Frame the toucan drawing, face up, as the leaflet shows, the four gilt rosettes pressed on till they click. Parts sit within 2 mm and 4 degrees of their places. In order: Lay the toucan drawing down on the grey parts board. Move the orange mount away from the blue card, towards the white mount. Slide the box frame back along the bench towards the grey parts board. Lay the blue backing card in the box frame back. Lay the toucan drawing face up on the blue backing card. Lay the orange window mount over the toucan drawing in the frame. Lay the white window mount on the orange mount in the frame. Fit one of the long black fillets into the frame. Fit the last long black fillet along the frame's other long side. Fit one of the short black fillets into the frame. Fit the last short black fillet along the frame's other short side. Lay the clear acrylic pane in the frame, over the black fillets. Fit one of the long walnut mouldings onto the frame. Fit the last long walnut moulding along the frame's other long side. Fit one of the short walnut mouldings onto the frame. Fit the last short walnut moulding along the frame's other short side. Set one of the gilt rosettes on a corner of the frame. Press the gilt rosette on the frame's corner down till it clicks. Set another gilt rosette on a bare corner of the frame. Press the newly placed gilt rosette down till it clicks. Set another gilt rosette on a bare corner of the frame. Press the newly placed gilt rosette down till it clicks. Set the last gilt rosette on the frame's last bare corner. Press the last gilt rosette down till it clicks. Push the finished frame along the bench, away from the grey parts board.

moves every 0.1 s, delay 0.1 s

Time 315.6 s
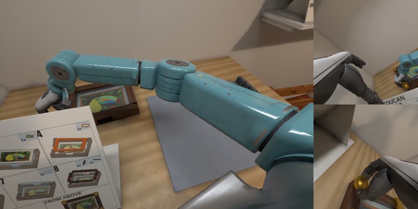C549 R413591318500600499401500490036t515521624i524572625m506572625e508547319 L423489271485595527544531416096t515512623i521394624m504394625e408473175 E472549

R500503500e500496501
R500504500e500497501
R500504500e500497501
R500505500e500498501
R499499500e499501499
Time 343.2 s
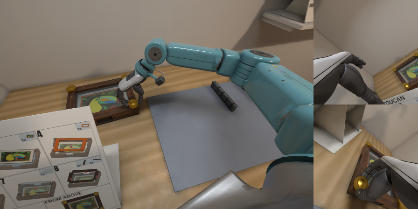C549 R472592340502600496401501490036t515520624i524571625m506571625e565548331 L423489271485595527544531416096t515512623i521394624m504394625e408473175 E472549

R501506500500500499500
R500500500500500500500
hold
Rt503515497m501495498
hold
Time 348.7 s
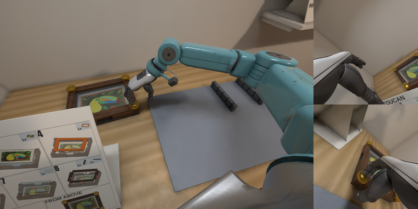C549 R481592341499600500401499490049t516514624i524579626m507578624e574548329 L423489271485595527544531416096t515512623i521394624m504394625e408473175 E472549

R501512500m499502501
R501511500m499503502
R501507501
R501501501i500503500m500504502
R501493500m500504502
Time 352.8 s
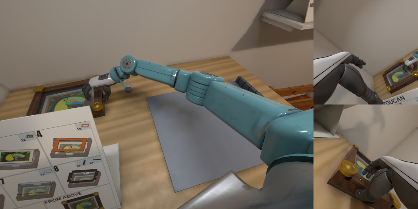C549 R430600352460592494409460487046t515518624i524579625m506580626e532561326 L423489271485595527544531416096t515512623i521394624m504394625e408473175 E472549

Rt499505500
R498498499t500504500
R503494499t500504500
R508490499t500504500
R510483500t500502500
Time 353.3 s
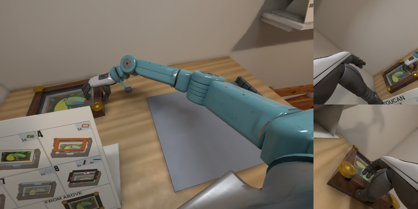C549 R431597352460591495409460488044t515520624i524579625m506580626e535561327 L423490271485595527544531416096t515512623i521394624m504394625e408473175 E472549

R510477500t500497500
R509470500t500494500
R509468500
R513476500500502500500t501496500
R519487500499506499500
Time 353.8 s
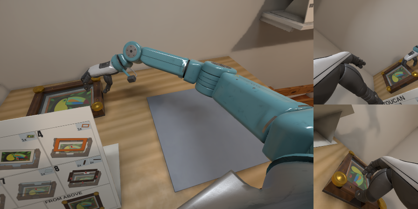C549 R436585352460591495409460488048t515516624i524579625m506580626e540556330 L423490271485595527544531416096t515512623i521394624m504394625e408473175 E472549

R530490500499510498500e540487506
R541486499499513498500t500499500
R548483498499515498500
R549483498498516498500
R549484498498517497500
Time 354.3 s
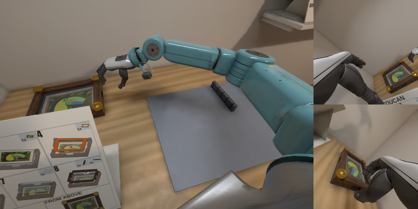C549 R458576352463593504408463511050t515514624i524579625m506580626e568547331 L423489271486595527544531416096t515512623i521394624m504394625e408473175 E472549

R548483498498516497500
R548483498498516497500
R548483499499516497500
R548483499499516497500
R548483499498516497500
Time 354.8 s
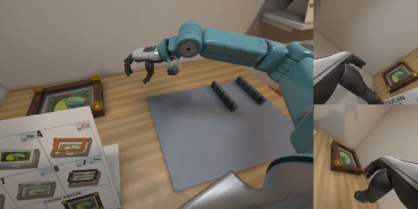C549 R484567351470594512414467539050t515514624i524579625m506580626e590540323 L423489271486595527544531416096t515512623i521394624m504394625e408473175 E472549

R549483499498517497500
R548483499499517497500
R548483499499516497500
R547484499499515497500
R542486499499514497500
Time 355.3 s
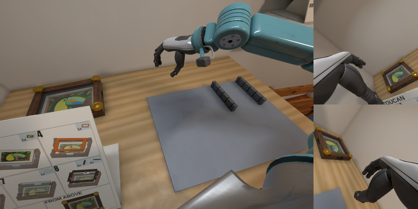C549 R510559351478596518428472564050t515514624i524579625m506580626e608534309 L423489271486595527544531416096t515512623i521394624m504394625e408473175 E472549

R535488499499512498500
R524491500499508499500
R515495500499505499500
R507498500
hold
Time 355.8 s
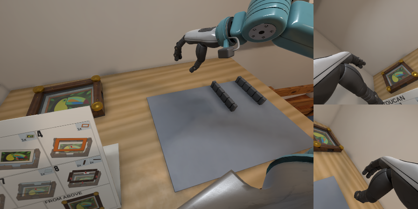C549 R522555351483597520437474573050t515514624i524579625m506580626e613532302 L423489271485595527544531416096t515512623i521394624m504394625e408473175 E472549

hold
hold
hold
hold
hold
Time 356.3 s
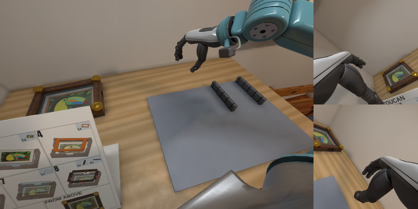C549 R522554351483597520437474573050t515514624i524579625m506580626e613532302 L423489271485595527544531416096t515512623i521394624m504394625e408473175 E472549

hold
hold
hold
hold
hold
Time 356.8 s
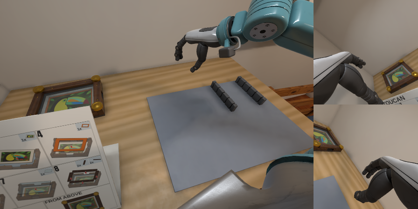C549 R522554351483597520437474573050t515514624i524579625m506580626e613532302 L423489271485595527544531416096t515512623i521394624m504394625e408473175 E472549

done
